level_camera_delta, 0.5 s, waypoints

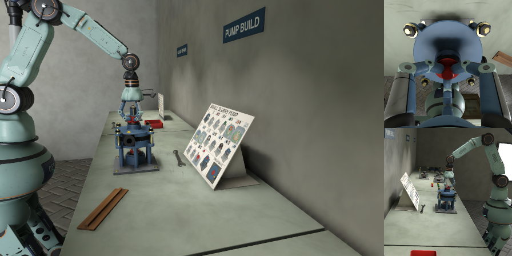R -257 202 1047, 0 100 0, -26 0 -97, 17, tips 0 -17 132, 13 8 132, -15 8 132. Base. Camera 1258, 0 22 98, 100 -1 0

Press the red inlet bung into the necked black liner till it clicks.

R500505500500500500485t500506496i490495493m510495494 B500500500
